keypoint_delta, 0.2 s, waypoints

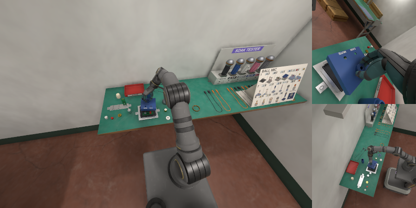R -57 574 502, 0 100 -4, -92 -2 -38, 20, tips 14 23 105, 20 56 105, 6 56 105. Base. Camera 1469, 0 78 63, 100 0 0

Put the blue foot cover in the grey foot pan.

R487504496486500494515500502t500514496i499492498m500495498
